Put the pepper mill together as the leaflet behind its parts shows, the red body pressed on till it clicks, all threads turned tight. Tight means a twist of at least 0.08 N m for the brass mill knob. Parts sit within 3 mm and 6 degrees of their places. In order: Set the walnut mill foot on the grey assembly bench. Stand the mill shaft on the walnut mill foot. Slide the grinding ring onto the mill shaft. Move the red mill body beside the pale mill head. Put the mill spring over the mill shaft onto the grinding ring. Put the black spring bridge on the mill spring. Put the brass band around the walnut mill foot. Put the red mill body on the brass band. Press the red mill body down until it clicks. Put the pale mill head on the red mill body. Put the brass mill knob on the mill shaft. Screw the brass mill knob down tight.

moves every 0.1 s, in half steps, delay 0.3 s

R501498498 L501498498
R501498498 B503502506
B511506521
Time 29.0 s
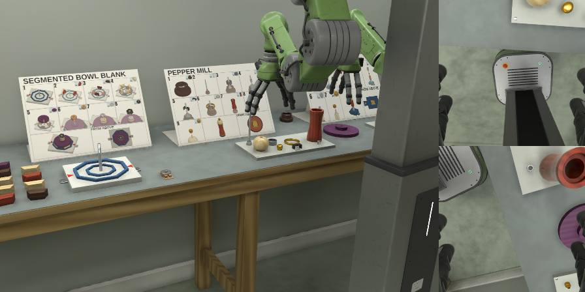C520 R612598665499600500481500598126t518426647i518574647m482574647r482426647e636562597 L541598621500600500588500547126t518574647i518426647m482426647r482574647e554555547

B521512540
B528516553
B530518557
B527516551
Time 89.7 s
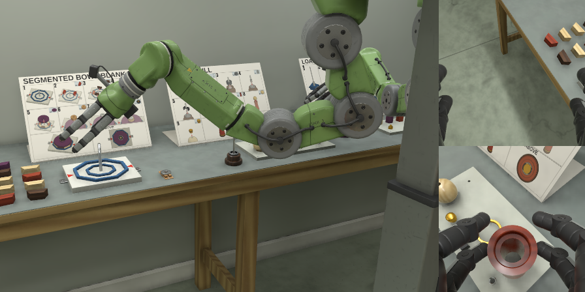C520 R585610684428567518525500597042t518471647i518528646m482533647r482468647e636584597 L421583509426567502503500600126t518574647i518426647m482426647r482574647e533581503

R397490476m500487497
R404500486m500486497r500514497
R420514494
R439522505m500485497
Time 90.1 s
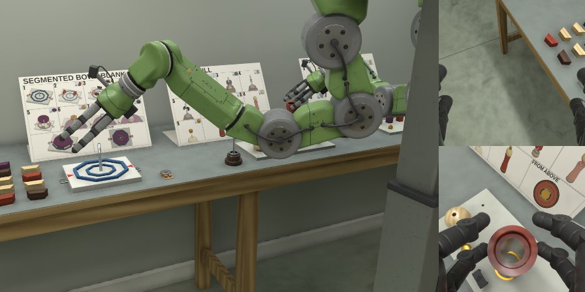C520 R561606677428567518524500597042t518471647i518528646m482532647r482468647e627584595 L421583509426567502503500600126t518574647i518426647m482426647r482574647e533581503

R462526508m500484496r500515496
R484522505r500516496
R497520501m500483496
R503518499r500517496
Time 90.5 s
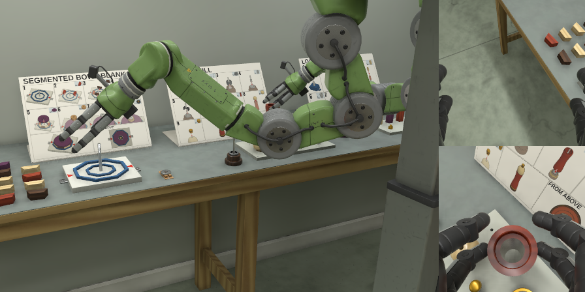C520 R546609677428567518524500597042t518471647i518528646m482532647r482468647e622583596 L421583509426567502503500600126t518574647i518426647m482426647r482574647e534581503

R503514499m500482496
R503508499r500518495
Rm500481495
Rr500519495
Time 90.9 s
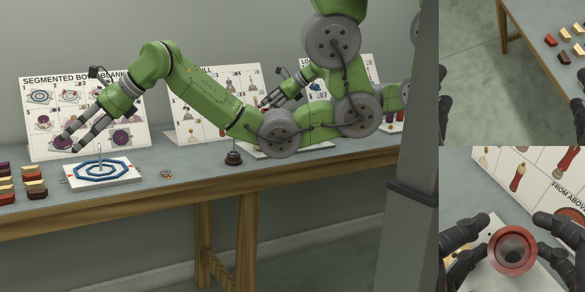C520 R543614677428567518524500597042t518471647i518528646m482532647r482468647e621585597 L421583509426567502503500600126t518574647i518426647m482426647r482574647e534581503

Rm500480495
Rm500479495r500520495
Rt500497500i500504500m500482495r500516495
Rt500491500i500510501m500489497r500510497
Rt500489500i500511500m500492497r500507497
Ri500508500m500494498r500506498
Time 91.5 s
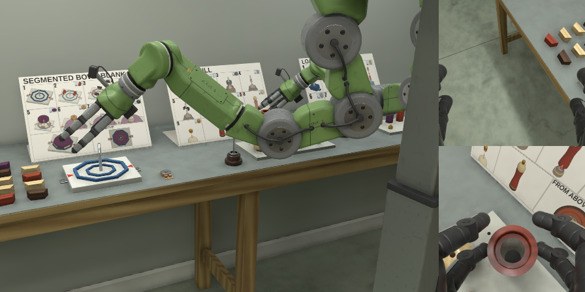C520 R543614677428567518524500597043t518470647i518529646m482532647r482468647e621585597 L421583509426567502503500600126t518574647i518426647m482426647r482574647e534581503

Rm500496498r500504498
Rt500499500m500497499r500503499
Rm500498499r500502499
Rm500499500r500501500
